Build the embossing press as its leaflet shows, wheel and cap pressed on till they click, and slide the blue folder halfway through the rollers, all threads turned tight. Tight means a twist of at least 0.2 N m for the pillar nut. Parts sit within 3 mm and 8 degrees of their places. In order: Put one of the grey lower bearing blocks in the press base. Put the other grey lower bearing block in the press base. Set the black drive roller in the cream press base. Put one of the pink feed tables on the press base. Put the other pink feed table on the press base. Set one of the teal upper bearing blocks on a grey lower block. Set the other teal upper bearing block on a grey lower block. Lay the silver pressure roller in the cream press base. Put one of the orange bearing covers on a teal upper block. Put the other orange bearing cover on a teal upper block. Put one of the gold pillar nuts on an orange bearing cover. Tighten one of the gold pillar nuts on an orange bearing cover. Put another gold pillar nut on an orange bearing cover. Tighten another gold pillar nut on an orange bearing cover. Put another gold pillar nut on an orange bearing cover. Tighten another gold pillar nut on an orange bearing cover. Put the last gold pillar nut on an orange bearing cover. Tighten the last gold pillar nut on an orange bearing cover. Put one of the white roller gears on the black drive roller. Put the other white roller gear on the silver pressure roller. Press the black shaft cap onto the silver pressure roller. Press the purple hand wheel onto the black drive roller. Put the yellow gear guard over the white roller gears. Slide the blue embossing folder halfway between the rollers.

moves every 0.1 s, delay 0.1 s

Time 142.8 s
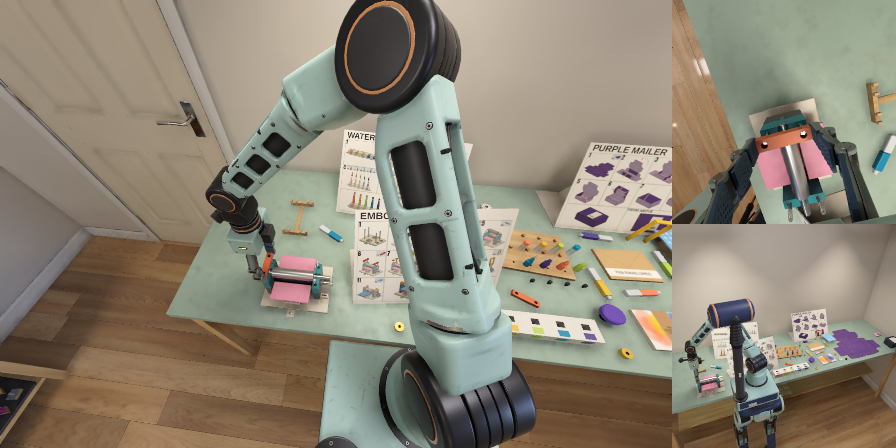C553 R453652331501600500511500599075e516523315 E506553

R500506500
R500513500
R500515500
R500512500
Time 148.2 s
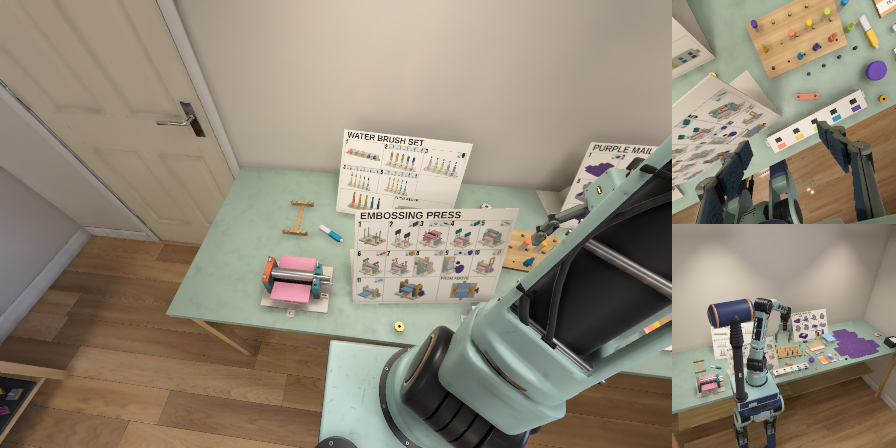C553 R631618322499600500591501459094e567508285 E506553

R531558494500510498500
R521563496500507498500
R513565498500504499500
R509567498501502499500
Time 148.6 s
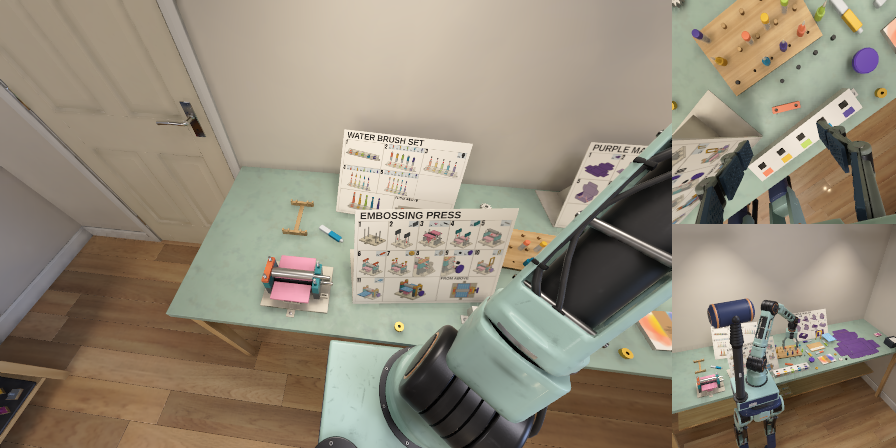C553 R643640319499600499585501448094e579517293 E506553

R504563500
R501555501
R499542502500500499500
R499527501
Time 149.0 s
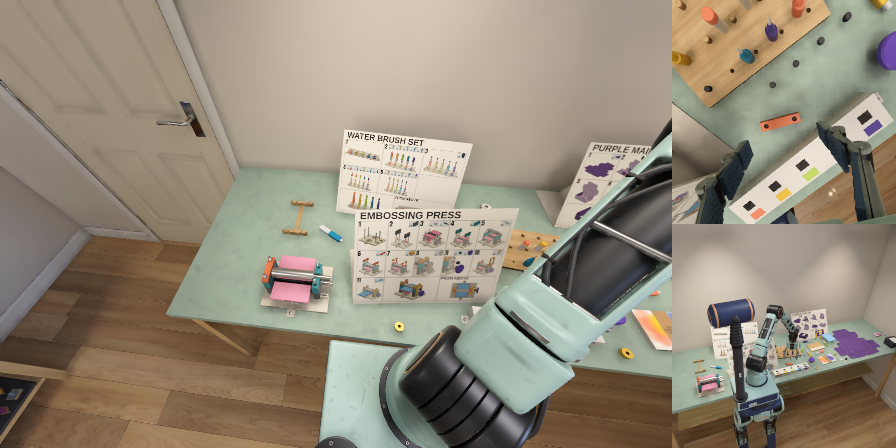C553 R645667319499600500584501446094e592531299 E506553

R499511501
hold
R499500500
hold
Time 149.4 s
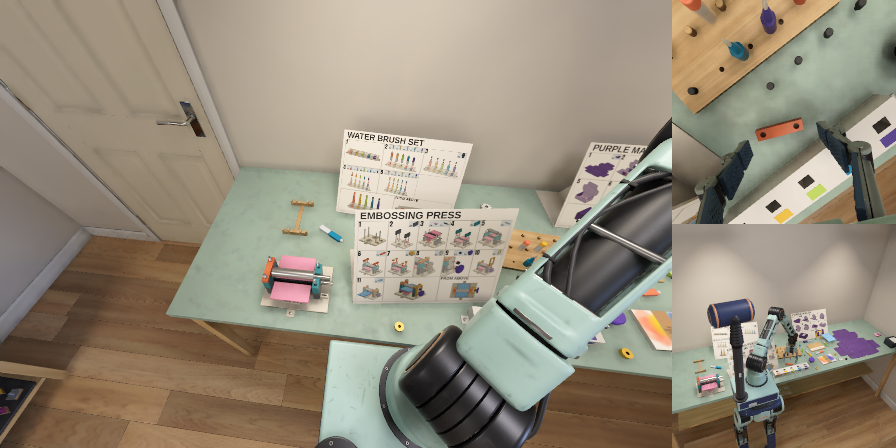C553 R645674319500600500584500446094e595535301 E506553

R499503501
R498511504
R497518506500500499500
R498519504
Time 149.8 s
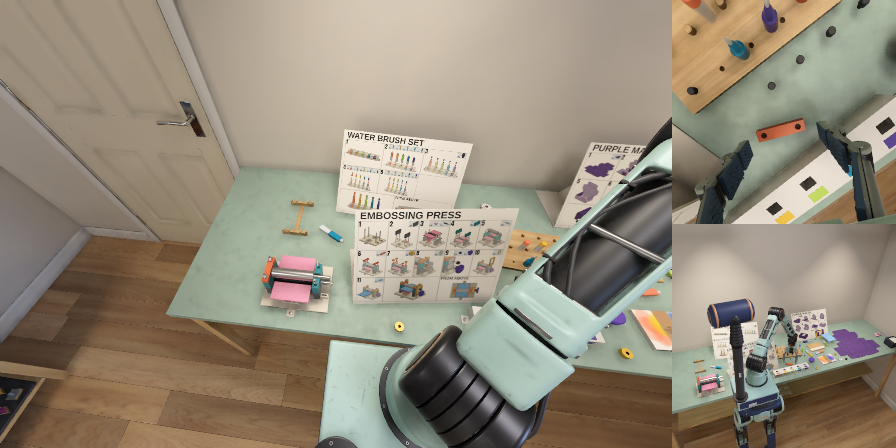C553 R645676320500600500584500446094e596536302 E506553

R499515501
R500508499
R500502500
hold
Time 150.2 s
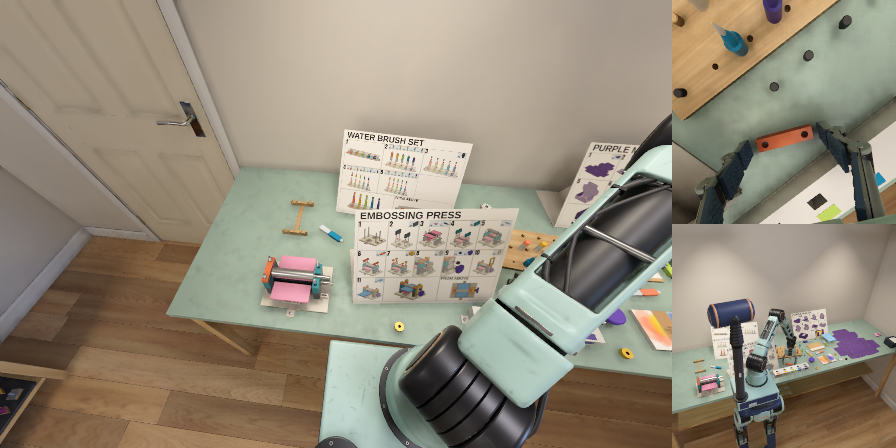C553 R644683320500600500584500446094e597540304 E506553

hold
R500500500500500500473
hold
hold
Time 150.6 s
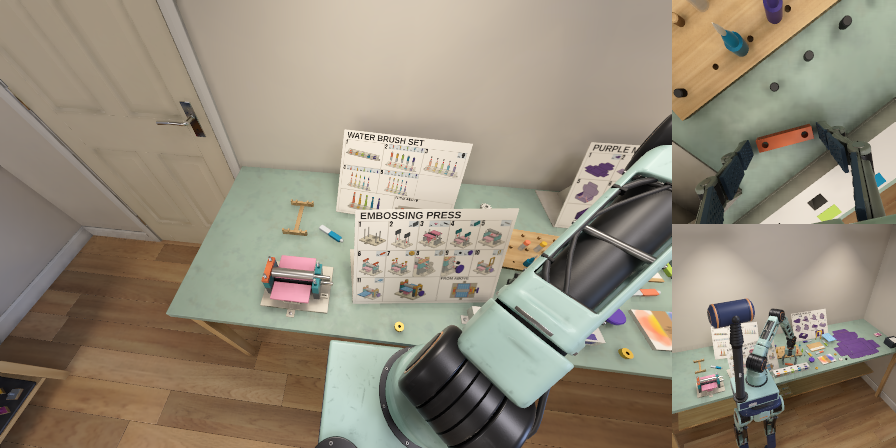C553 R644683320500600500584500446090e597540303 E506553

hold
hold
hold
hold
Re509499488
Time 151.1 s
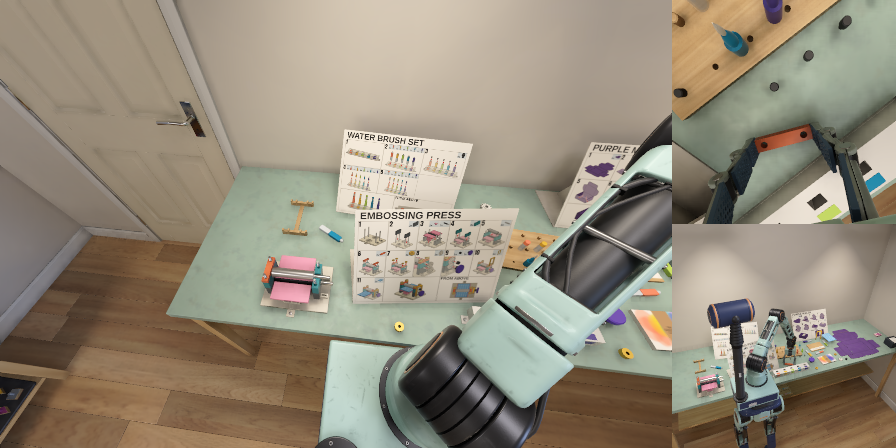C553 R644683320501600500584500446075e597540303 E506553

Re514498479
R500501500e515499477
R500501500e515500476
Re515501477
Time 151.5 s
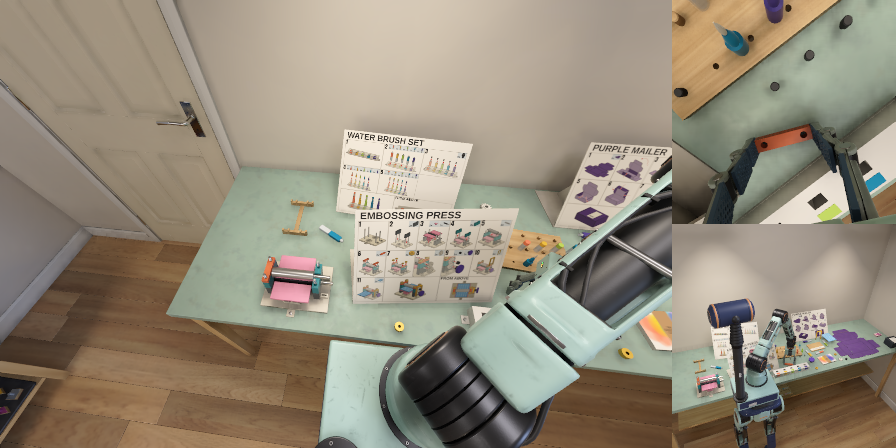C553 R644683320501600500584499446075e604539294 E506553

R500501500500500501500e514503477
Re514504476
R499502500e514505475
Re515506474
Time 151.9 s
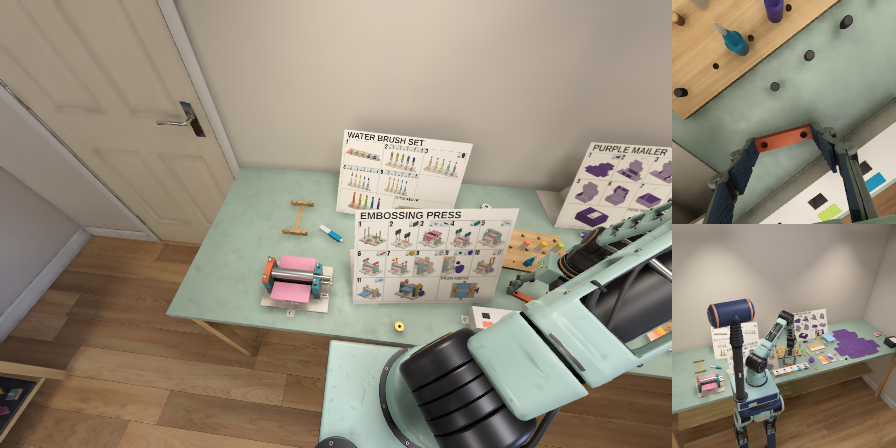C553 R644683320501600499584499446075e609540284 E506553

Re515509473
R499502500e515511471
R498502500e516514470
R498502500501500501500e516517469
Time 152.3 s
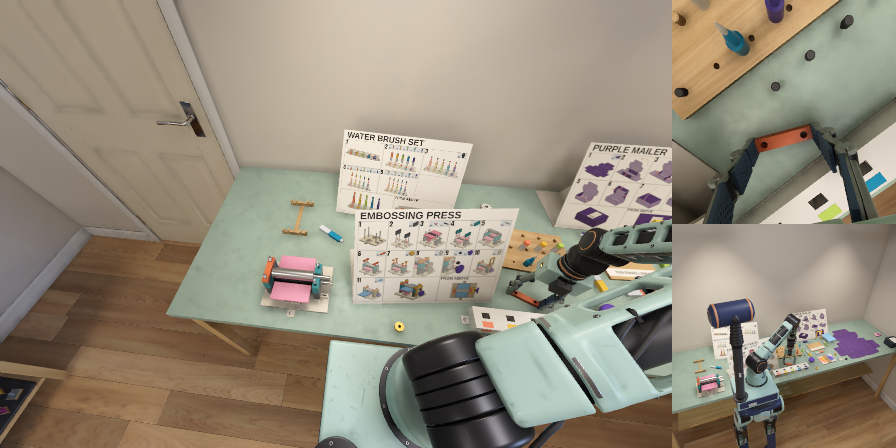C553 R644682320501600499584499446075e614543276 E506553

Re516521467
R499500500e513520470
R499490500
R500475500
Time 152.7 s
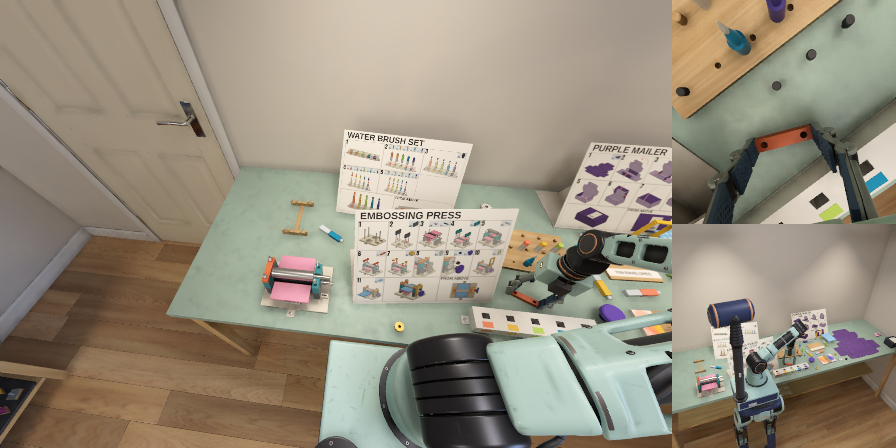C553 R644682321501600500584499446075e620550262 E506553

R499457500
R498446500
R497439500500498501500e480467485
R494436501499497501500e479469484
